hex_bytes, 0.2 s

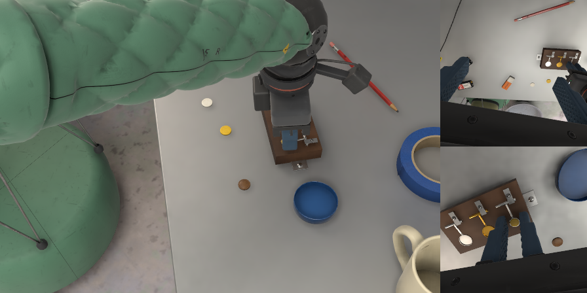R 68 631 457, 6 100 0, -1 0 -100, 17. L 117 400 666, 0 100 0, -1 0 -100, 110. Camera 670, -4 82 57, 100 5 0

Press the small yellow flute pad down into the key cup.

7FD7FA80380478F7FDD968077FD8058008007FF000
